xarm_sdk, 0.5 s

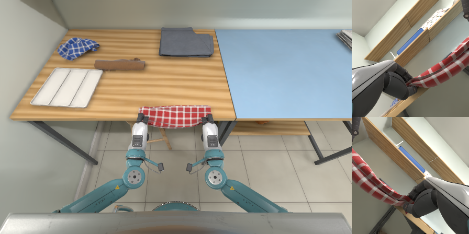R 470 -115 788, 84 0 -54, 54 0 84, 1, tips 16 39 123, 21 55 125, 4 55 125. L 471 120 790, 84 0 -54, -54 0 -84, 2, tips 16 -40 123, 21 -56 125, 4 -58 124. Base. Head 0 57. Camera 144 0 1332, 54 0 -84, 0 -100 0
right.set_servo_cartesian([470.1, -115.1, 787.9, 122.8, -0.2, 89.8])
right.set_gripper_position(11)
right.move_thumb(16.1, 38.9, 122.9)
right.move_index(21.3, 55.0, 124.6)
right.move_middle(3.6, 55.2, 124.7)
left.set_servo_cartesian([471.4, 119.6, 789.8, -122.7, 0.1, -90.1])
left.set_gripper_position(16)
left.move_thumb(15.8, -40.2, 123.0)
left.move_index(20.8, -56.3, 124.9)
left.move_middle(4.4, -57.6, 124.4)
base.move(0.0, 0.0, 0.0)
head.move(0.0, 57.3)

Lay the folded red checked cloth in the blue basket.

right.set_servo_cartesian([474.6, -116.0, 797.0, 122.8, -0.2, 89.8])
right.set_gripper_position(3)
right.move_thumb(16.7, 47.7, 119.8)
right.move_index(20.7, 47.6, 121.6)
right.move_middle(3.8, 51.9, 123.3)
left.set_servo_cartesian([474.8, 120.2, 799.0, -122.7, 0.1, -90.0])
left.set_gripper_position(0)
left.move_thumb(16.1, -50.1, 119.0)
left.move_index(20.2, -48.3, 121.9)
left.move_middle(4.4, -54.9, 123.4)
